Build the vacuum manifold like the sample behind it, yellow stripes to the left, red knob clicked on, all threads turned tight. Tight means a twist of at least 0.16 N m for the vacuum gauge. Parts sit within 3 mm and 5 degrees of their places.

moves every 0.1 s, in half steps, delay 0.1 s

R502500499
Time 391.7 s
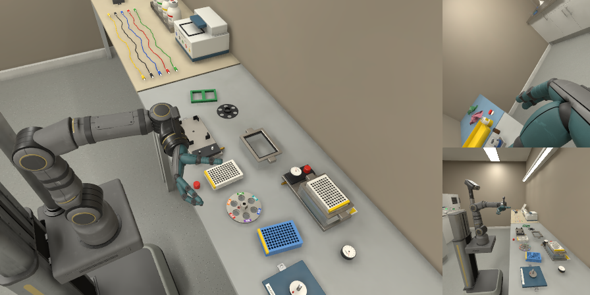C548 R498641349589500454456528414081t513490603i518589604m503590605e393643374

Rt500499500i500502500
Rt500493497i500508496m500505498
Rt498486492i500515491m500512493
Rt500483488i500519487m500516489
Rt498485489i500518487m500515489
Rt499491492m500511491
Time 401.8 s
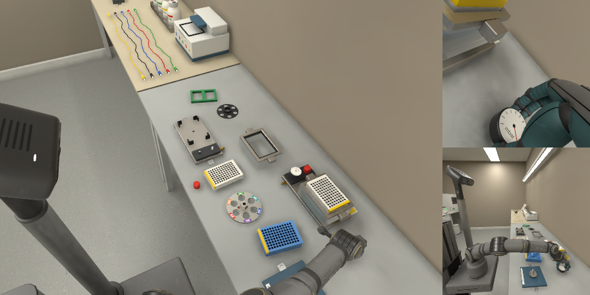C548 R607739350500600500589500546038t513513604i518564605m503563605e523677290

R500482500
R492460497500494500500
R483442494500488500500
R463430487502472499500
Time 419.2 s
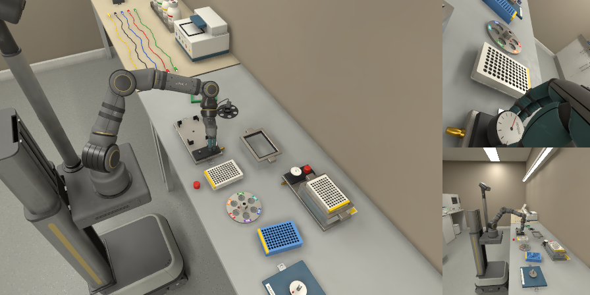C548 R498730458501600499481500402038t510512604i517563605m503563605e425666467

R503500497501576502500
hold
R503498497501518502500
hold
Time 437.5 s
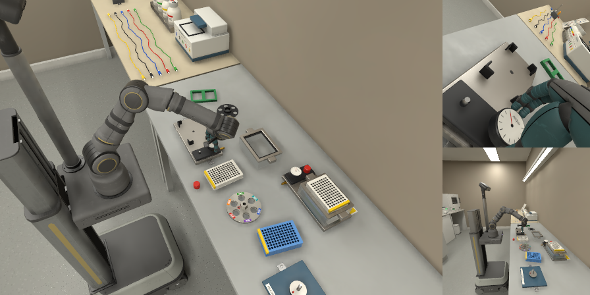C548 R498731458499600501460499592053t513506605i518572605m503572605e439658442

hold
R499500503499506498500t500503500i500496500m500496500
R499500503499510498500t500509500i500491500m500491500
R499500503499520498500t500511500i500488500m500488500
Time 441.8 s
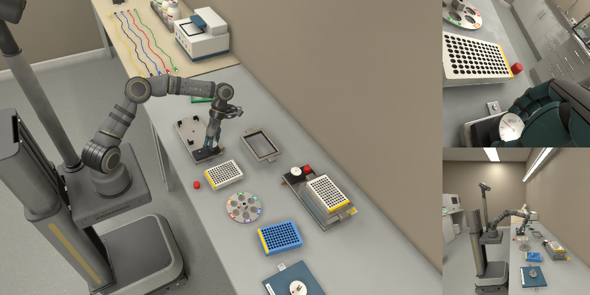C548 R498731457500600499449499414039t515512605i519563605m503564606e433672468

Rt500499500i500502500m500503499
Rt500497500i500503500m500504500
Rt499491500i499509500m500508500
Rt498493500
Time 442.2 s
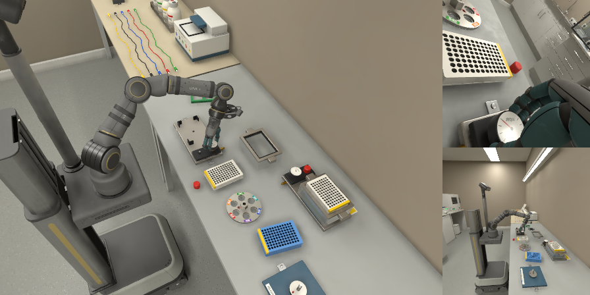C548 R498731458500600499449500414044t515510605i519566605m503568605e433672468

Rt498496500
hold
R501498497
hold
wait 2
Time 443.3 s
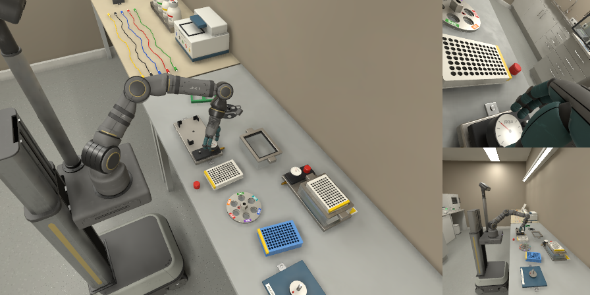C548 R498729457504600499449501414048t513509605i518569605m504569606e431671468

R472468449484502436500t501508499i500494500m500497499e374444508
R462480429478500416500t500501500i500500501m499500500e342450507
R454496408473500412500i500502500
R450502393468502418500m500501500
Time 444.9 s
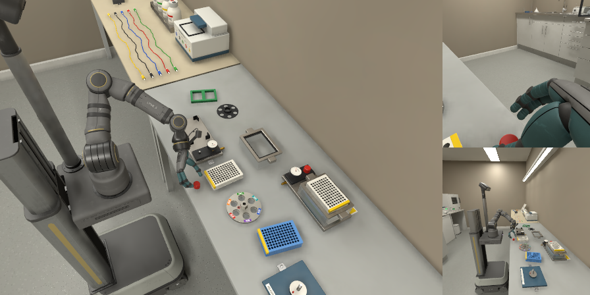C548 R482733416561570463448500415045t513511605i518569605m504568605e397674479

hold
R502510499501498502500t500505500i500495500m500495500
R503522501
R502532499t500505500i500495500m500495500
R503536501t500505500i500495500m500495500
R502530499t500504500i500496500m500495500
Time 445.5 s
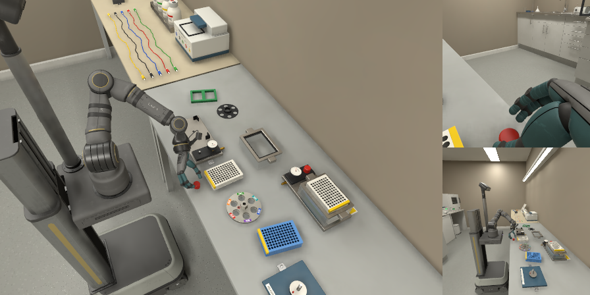C548 R483738416560571463448500414035t513516605i518563605m504563605e398675480

R500522500t500504500i500495500m500495500
Rt500505500i500496500m500495500
Rt500505500i500496500m500495500
Rt500505500i500496500m500495500
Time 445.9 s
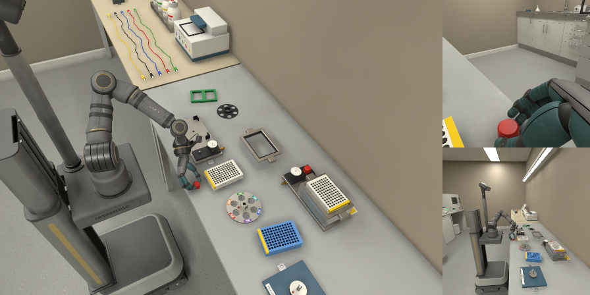C548 R482741417560571463448500414024t513521605i518558605m504557605e399677480

Rt500505500i500496500m500495500
Rt500500499i500496500m500501500
Rt500505498i500498499m500499499
Rt501514496i500494498m500496498
Rt502521494i499490497m500493498
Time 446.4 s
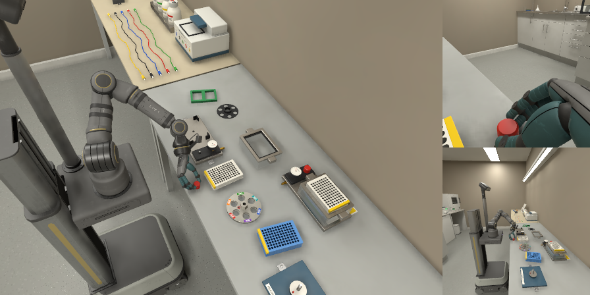C548 R482740417560571464448500414022t513521605i518555605m504556605e399676480

Rt501515496i499492498m500495498
hold
Rt501513496
hold
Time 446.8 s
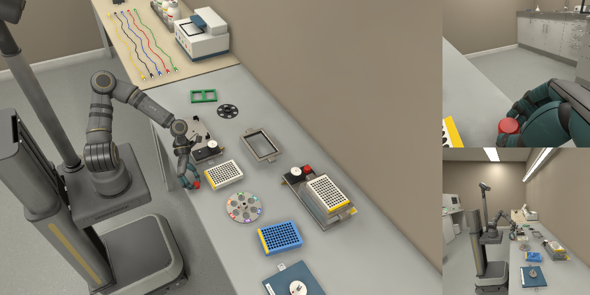C548 R482740417560571464448500414019t513524604i517556605m503555605e399676480

hold
R502490499
R503478501500498500500
R503454514500492500500
R501436532500482500500
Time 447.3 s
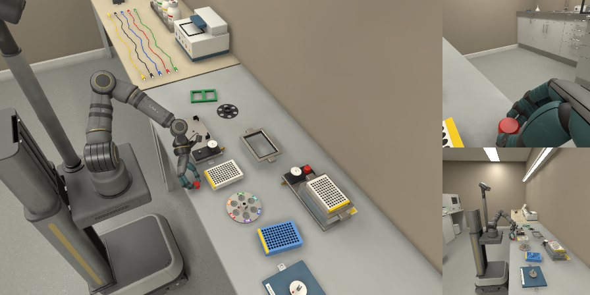C548 R483738417561571464449500414019t513524604i517556605m503555605e397675479

R502428561500464500500
R503434591500448500500t500514496i500490497
R505454618500434500500t501516495i500489496m500494498e401472448
R505474631500428500500t501518494i500488496m500493498
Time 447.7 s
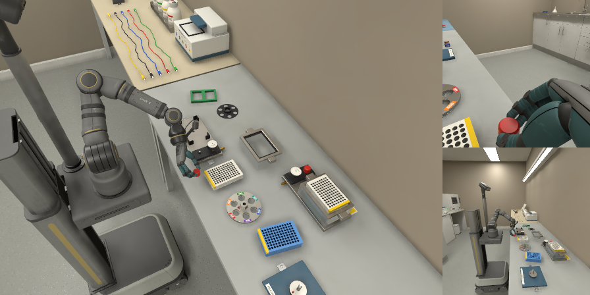C548 R483727428567571477468500405019t513524604i518556605m503555605e383671473

R506494620500434500500t501519494
R506506599500444500500t501513497i499492498m501495499
R505516564500464500500t501515495i499491497m501495498
R505520536500478500500t501513496i499492498
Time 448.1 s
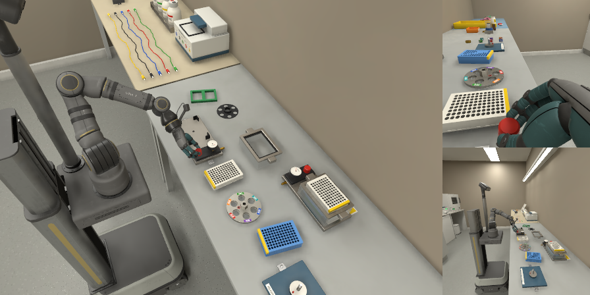C548 R484726447570571500501500400019t512524604i518555605m503555605e375669468

R503518514
hold
hold
hold
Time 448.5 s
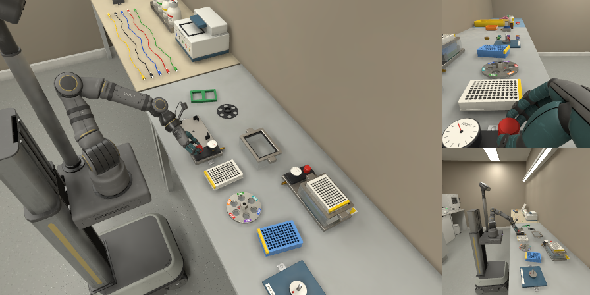C548 R484728452570571507510500401019t512524604i518555605m504555605e374669468

hold
R502500499501500502500
R503500501498502507500
R503502501497502508500
R504506500
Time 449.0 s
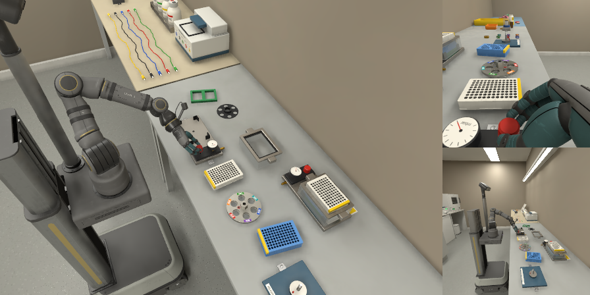C548 R484729452569572507510500400019t512524604i518555605m504555605e374669468

R502510499
R502512499
R501514497
R501514497
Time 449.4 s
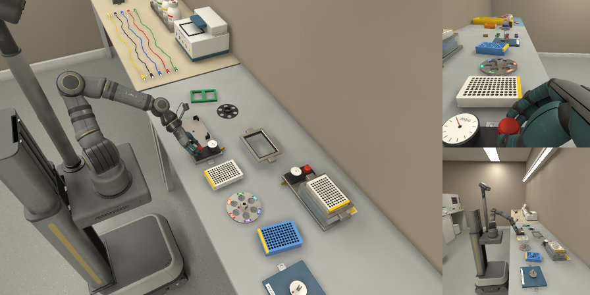C548 R484730452568573506510499400019t512524604i518555605m504555605e375669468

R502514499
R502514499
R502512499
R502508499
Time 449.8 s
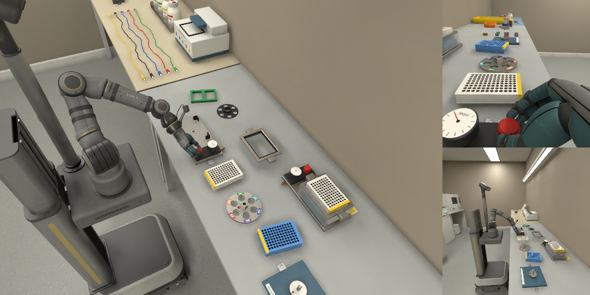C548 R484733452568573505510499400019t512524604i518555605m504555605e376670469

hold
Rt501514496i500491497
Rt501516495i500490497m500494498
Rt502518494i499488496
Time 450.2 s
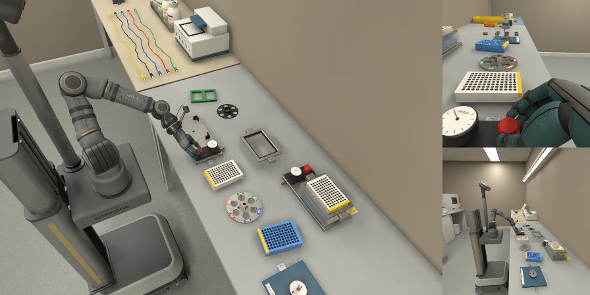C548 R484733452568573506510499400019t513524604i518555605m504555605e376670470

Rt501516495i499490497
Rt500507498i500496499m500498499
R502500499t500499500i501500500m500501500
R502498499t500499500i500501500
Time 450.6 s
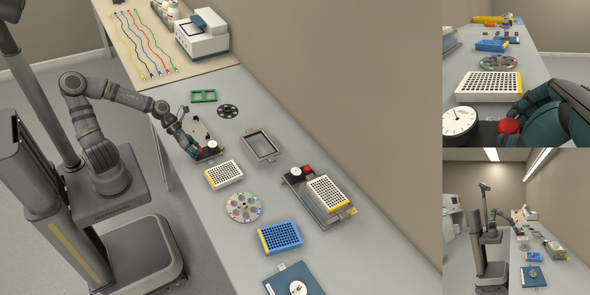C548 R484733452568573506510499400020t513523604i518556605m504555605e376670470

R502496499t500498500i500502500m500502500
R502490499t500498500i500502500m500502500
R502484499t500495500i500505500m500505500
R503476501t500493500i500507500m500507500
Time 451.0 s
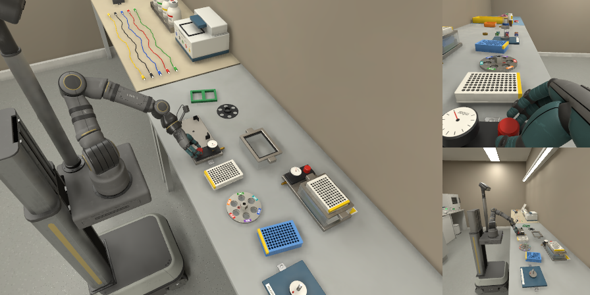C548 R484732452568573505509499400026t513520604i518559605m504558605e376670469

R504472505
R504474516m500504500
R506480526e502492495
R504490528
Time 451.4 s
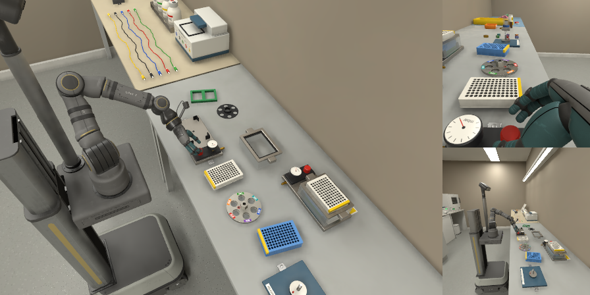C548 R484728454568573506510499400037t513514604i518565605m503564605e375669468

R506498526
R504502516
R504502509
hold
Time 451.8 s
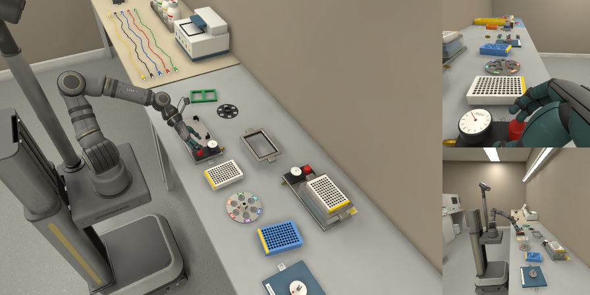C548 R485728458568573505509499400038t513514604i518565605m503564605e376669469

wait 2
R502502499
R502506499
R501512497
R501514497
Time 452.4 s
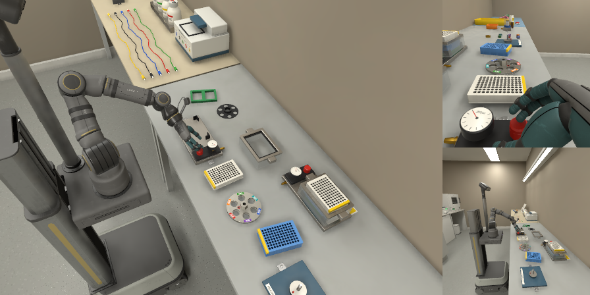C548 R485728458568573506510499400038t513514604i518565605m503564605e376669469

R501516497
R502518499m499501501
R502520499
R504524499m498502502
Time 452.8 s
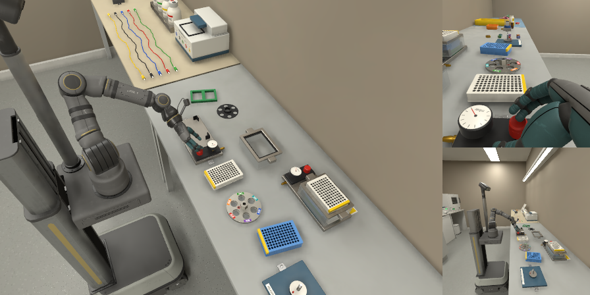C548 R485730458568573505510498400037t513514604i518565605m506563603e376670470

R504526499m498502503
R504530499m497502503
R504502500500500500500m496503504
R506500500503500501500
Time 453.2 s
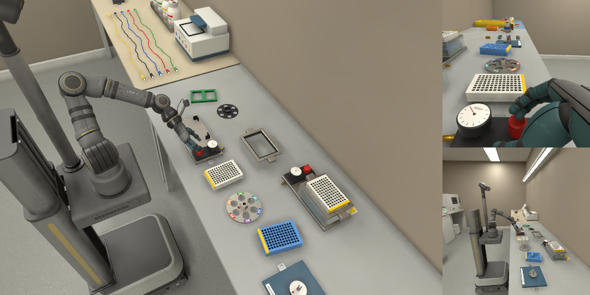C548 R484730458568573504510496401037t513514604i518565605m507563603e376671470

R506500500i499500500m494504505
hold
Rm495504503
hold
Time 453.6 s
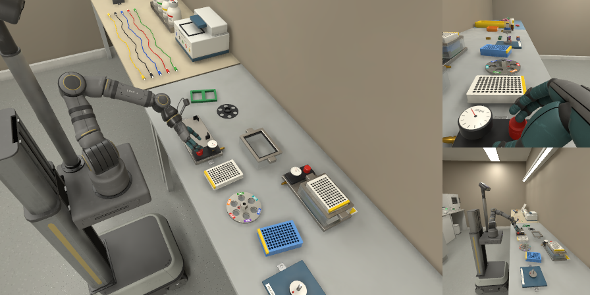C548 R485729458569573504510497401037t513514604i518565605m504564606e376670470

Rt500501500m496502501
R504500499505500502500t500503500i500499500m499499500
R504488500505498502500t500508499i500495500m500497499
R502480512504492500500t499500500i500499500m500500499
R503474529503484497500t500499500
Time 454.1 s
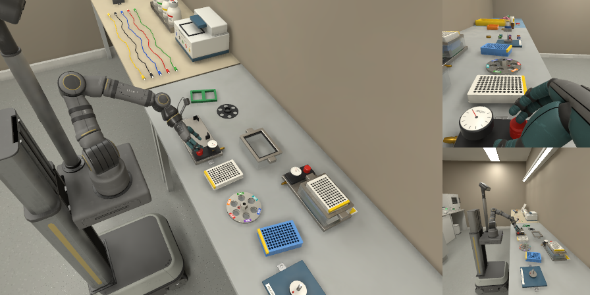C548 R485727458568573506511499401031t513519604i517562605m503562605e376669468

R502480555501472491500m500501500
R502490583501458487500
R503498608502446484500t500499500
R505502629504434483500
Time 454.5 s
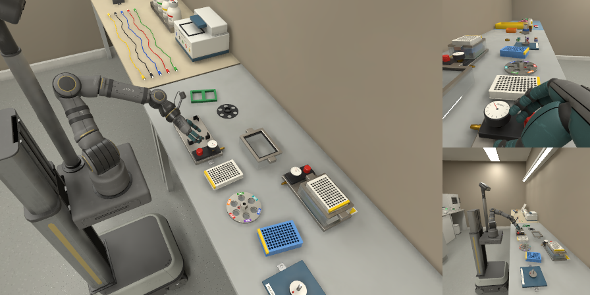C548 R485725468570570518527498404035t513516604i518563605m503563605e372669467

R505502640505428490500
R507500645504424494500
R507498647499424503500
R510498648493422509500
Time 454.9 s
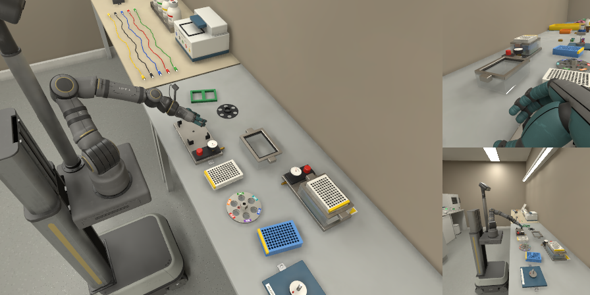C548 R485725495558565549567497426035t513516604i518563605m503563605e371669466

R511500650484422515500
R511500652475422518500
R512498654465422520500
R513492656456422519500
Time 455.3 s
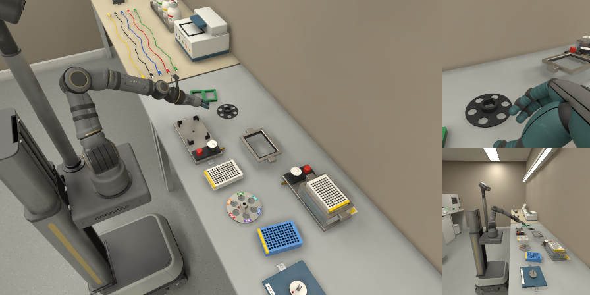C548 R486727521526577558592498461035t513516604i518563605m503563605e389658464

R514492647454426515500
R511500633455432511500
R509520606462446506500
R507542579470460505500
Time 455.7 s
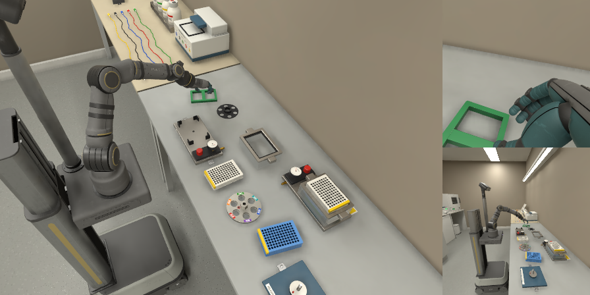C548 R486727542502590543600499496035t513516604i518563605m503563605e408657464

R505548547482474503500
R502542523490486502500
R500526506
hold
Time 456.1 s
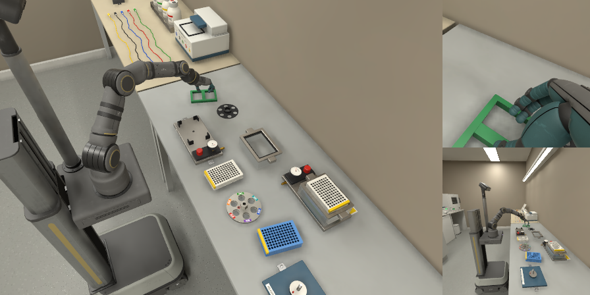C548 R486734550495594532599501511035t513516604i518563605m503563605e417665469

hold
hold
hold
R501508497t500503500i500497500m500497500
R499518498497500499500t500504500i500495500m500495500
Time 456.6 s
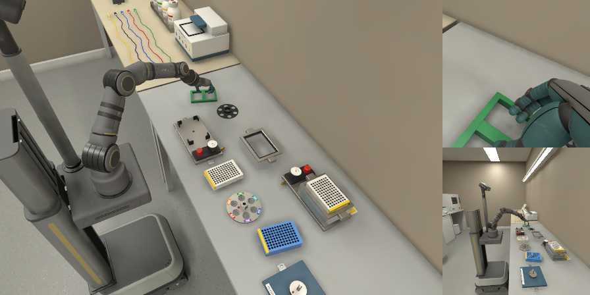C548 R486736550495595532599501512034t513516604i518563605m503562605e418666470

R499526496t500504500
R497528499t500504500i500496500m500495500
R499522498499502498500t500503500i500496500m500495500
R501518497t500503500i500496500m500495500
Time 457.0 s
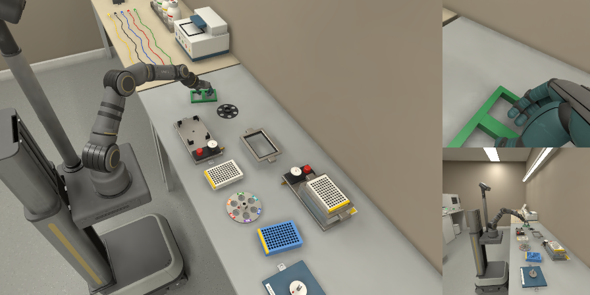C548 R486740550496595531599501512025t513520604i517558605m503557605e417667471

R501510497t500503500i500496500m500495500
Rt500504500i500496500m500495500
Ri500496500m500495500
Rt500504500i500495500m500495500
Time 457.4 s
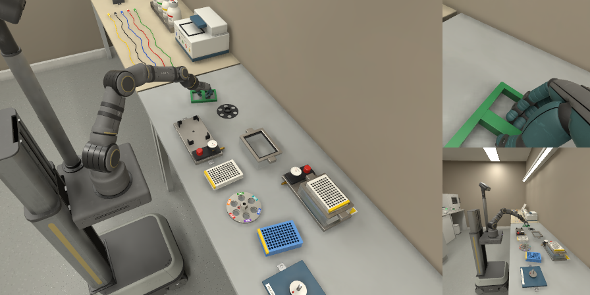C548 R486741550497595531599500511016t513524604i517553605m503551605e417668472

Rt499499500i500495500m501500500
Ri500495500m500501500
Rt500501500i500499500m500499500
Rt501510498i500496498m500496499
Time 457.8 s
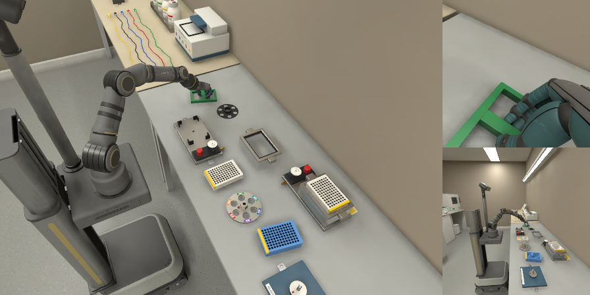C548 R486741550497595531599500511015t513522605i518549606m503550605e417668472

Rt502518495i500492497m500494498
Rt502522492i499488495m500493497
hold
Rt502520493m501492497
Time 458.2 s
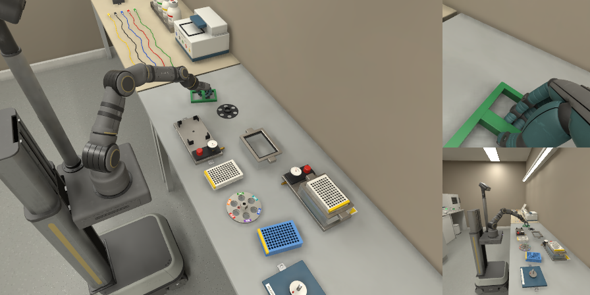C548 R486741550497595531599500511011t513526604i517549605m503549605e417668472

Ri500487495m501492497
hold
R502498499
R502492499
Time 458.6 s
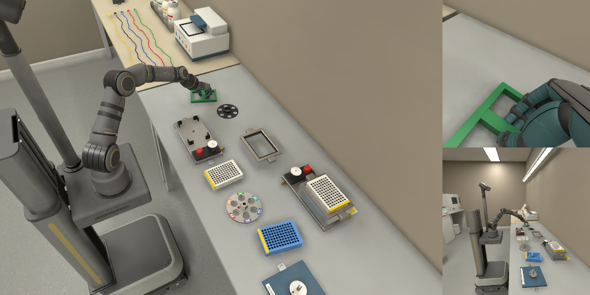C548 R486741549497595531599500511011t513526604i518549605m504549605e417668472

R501480497
R500460489500506500500
R500442477500514500500
R498432456500530500500
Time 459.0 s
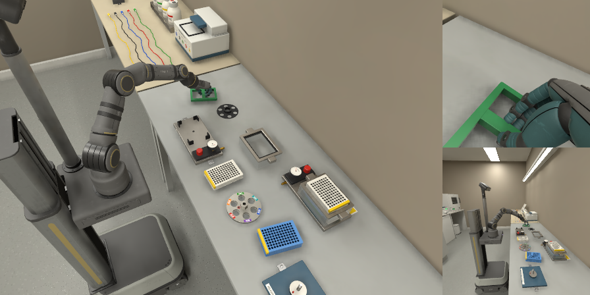C548 R486738549497595531600500509011t513526604i518549605m504549606e417667472

R498432434500544500500
R495446410500562500500
R494462391500576500500
R494480378500586500500
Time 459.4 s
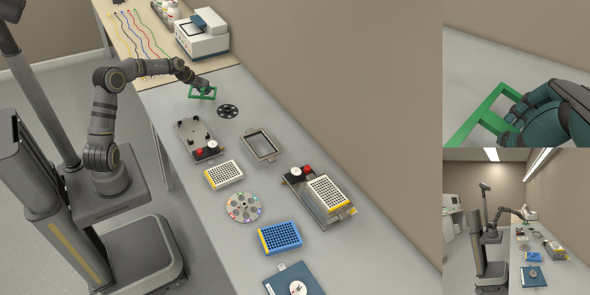C548 R485728538505595531599500484011t513526604i518549605m504549606e410661468

R494490374500590500500
R494496374500590500500
R496498377498588501500
R496500390498578501500
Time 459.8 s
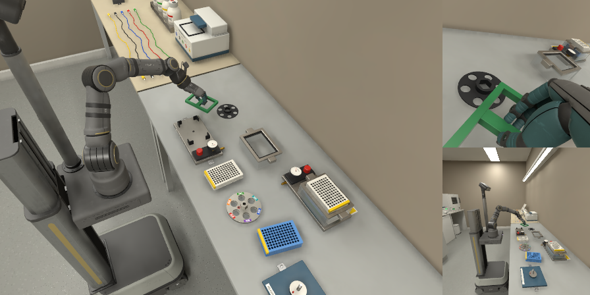C548 R485726518519595525578501438011t513526604i518549605m504549606e403658465

R496500407498566501500
R498500432498550501500
R499498453497534499500
hold
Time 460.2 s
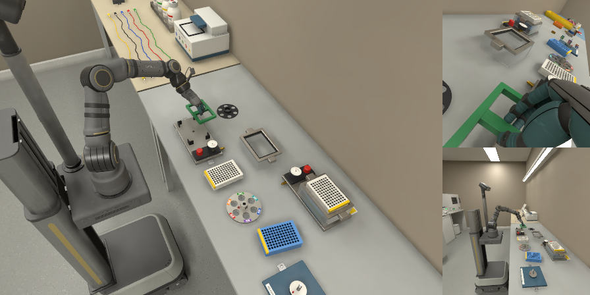C548 R484726502527595515549500413011t513526604i518549605m504549606e402658466

hold
R500500496500502500500
hold
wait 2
B496497500
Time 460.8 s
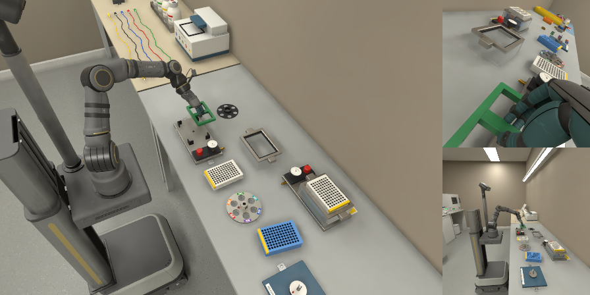C548 R484727501528595514546500411011t513526604i518549605m504549606e402659466

B486490500
B474481499
B466475499
B467476499
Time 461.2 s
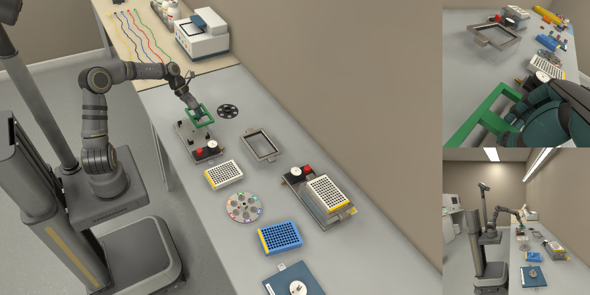C548 R482727496527595514546499411011t513526604i518549605m504549606e399659461

B477483500
hold
hold
hold
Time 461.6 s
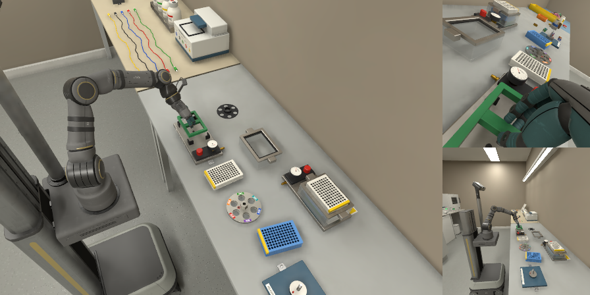C548 R475726484528595514546500411011t513526604i518549605m504549606e393659450

hold
hold
hold
hold
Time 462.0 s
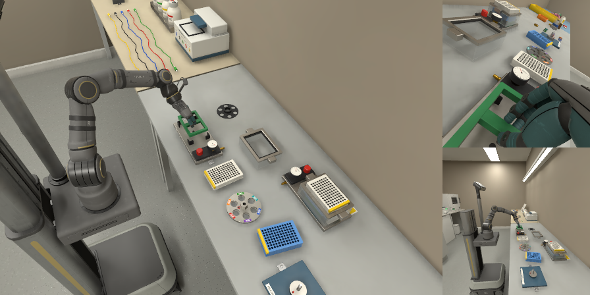C548 R476727485528595514546500411011t513526604i518549605m504549606e394659450

R502508499
R504516499
R504522499
R503518497
R501512497
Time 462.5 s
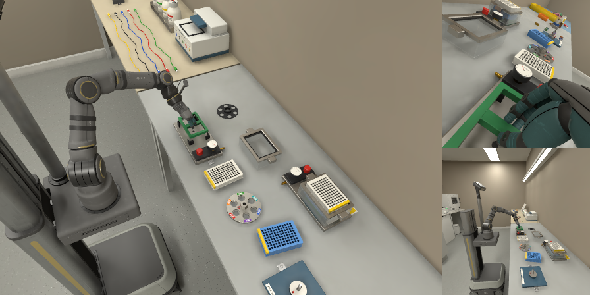C548 R476730485528595514546500411011t513526604i518549605m504549606e394660451

hold
hold
hold
Rt503520493m500492496
R501500497505502502500
